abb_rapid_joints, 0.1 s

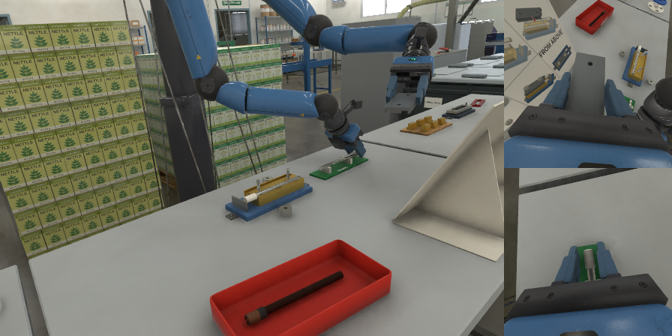R joints -20 4 78 35 -54 121, 491 42 33, 29 60 -74, 90 -43 0, 32. L joints -13 42 48 54 -86 92, 625 -93 224, -12 -80 -59, -99 14 0, 58. Torso joints 841. Base. Camera 667 -1016 390, -43 83 -35, 90 43 -8
T_ROB_R: MoveAbsJ [-19.6,3.6,77.5,35.4,-54.4,120.6], vmax, fine, tool0;
T_ROB_R: g_MoveTo 31.7;
T_ROB_L: MoveAbsJ [-12.9,41.6,47.7,53.7,-85.9,92.2], vmax, fine, tool0;
T_ROB_L: g_MoveTo 57.7;
Set_torso [841.0];
Set_base [0.0,0.0,0.0];

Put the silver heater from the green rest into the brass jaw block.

T_ROB_R: MoveAbsJ [-19.6,3.5,77.8,35.3,-54.5,120.8], vmax, fine, tool0;
T_ROB_R: g_MoveTo 0.0;
T_ROB_L: MoveAbsJ [-12.9,41.4,48.0,53.8,-86.0,92.3], vmax, fine, tool0;
T_ROB_L: g_MoveTo 45.0;
Set_base [0.1,0.0,0.0];
